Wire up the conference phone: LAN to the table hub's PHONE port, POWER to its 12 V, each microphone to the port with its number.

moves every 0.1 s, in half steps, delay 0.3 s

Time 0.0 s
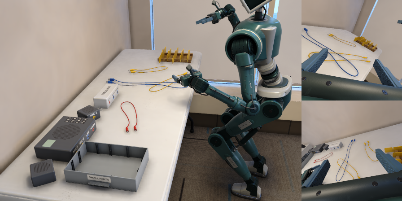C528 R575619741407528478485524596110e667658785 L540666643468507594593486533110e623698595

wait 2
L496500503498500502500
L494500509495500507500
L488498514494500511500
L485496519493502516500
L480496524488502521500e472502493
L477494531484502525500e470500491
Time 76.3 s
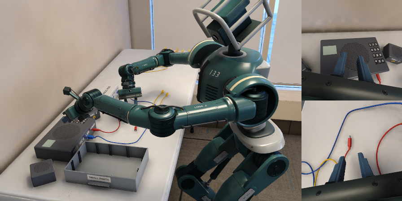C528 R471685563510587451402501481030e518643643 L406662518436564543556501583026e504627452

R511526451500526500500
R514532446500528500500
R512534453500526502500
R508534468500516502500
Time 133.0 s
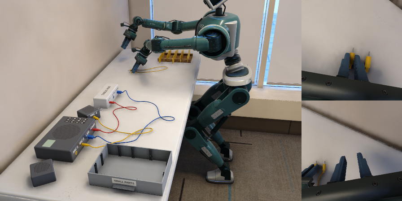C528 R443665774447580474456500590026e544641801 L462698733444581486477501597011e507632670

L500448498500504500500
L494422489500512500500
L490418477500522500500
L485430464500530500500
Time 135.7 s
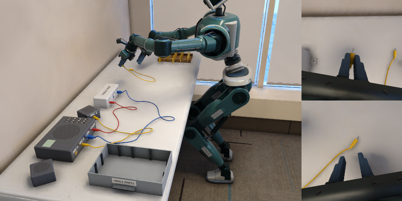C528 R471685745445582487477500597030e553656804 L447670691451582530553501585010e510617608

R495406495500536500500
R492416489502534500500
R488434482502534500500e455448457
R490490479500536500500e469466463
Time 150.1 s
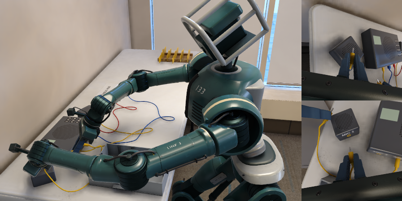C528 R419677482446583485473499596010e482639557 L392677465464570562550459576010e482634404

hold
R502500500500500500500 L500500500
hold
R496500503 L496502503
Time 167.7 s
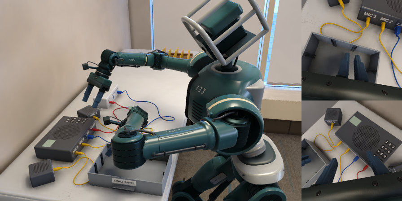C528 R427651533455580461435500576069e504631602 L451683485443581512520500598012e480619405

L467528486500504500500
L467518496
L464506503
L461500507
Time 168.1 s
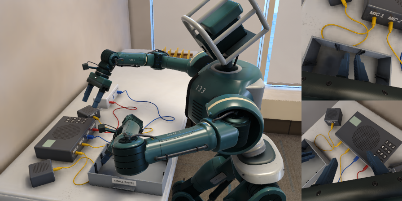C528 R427651532454580461435500576069e505631602 L445690481444581514524500597012e482622401

L453496511
L455498510500500502500
L455498510
L455498510e493498518
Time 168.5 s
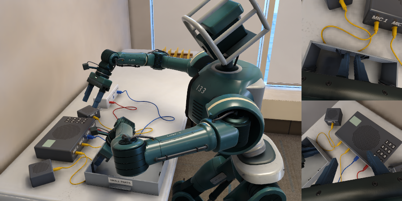C528 R427651532454580461435500576069e505631602 L439691482444582515525500597012e481623403

L453498511e493498518
L471498507e496496513
L484496503
hold
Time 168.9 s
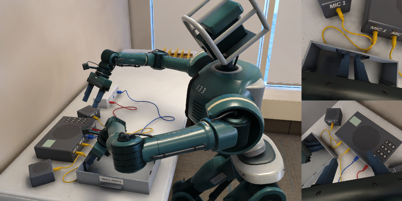C528 R427651533454580461435500576069e505631602 L431692484445582515525500597012e480623406

hold
L506464497
L519428494500500502540
L531412494500500502540
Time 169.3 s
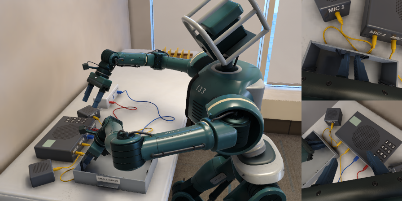C528 R427651533454580461435500576069e504631602 L429691485444582515525500597012e479623408

L533406492500500500540e514444479
L533406492500500500540
L533402492500500500540
L535402491
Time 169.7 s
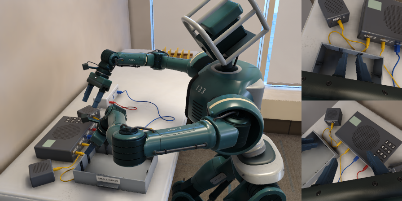C528 R427651533454580461435500576069e504631602 L434676483443581515525500597025e481616404

L531410492
L520444496
L506482499
hold
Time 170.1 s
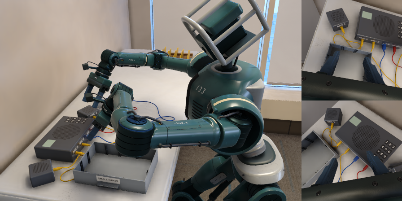C528 R427651533455580461435500576069e504631602 L441655481443581515525500597061e485605399

hold
hold
hold
hold
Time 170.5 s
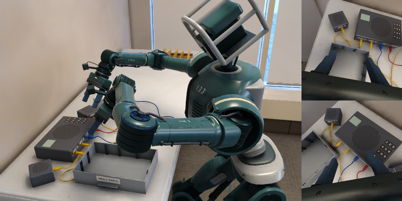C528 R427651533455580461435500576069e504631602 L442650481443581515525500597070e486601398

hold
hold
hold
hold
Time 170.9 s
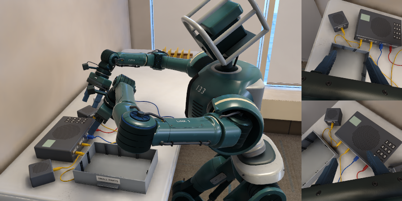C528 R427651533454580461435500576069e504631602 L442650481443581515525500597070e486601399

hold
hold
hold
hold
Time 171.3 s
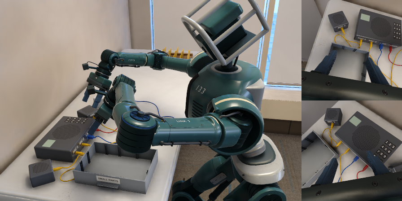C528 R427651533454580461435500576069e504631602 L442650481443581515525500597070e486601399

done
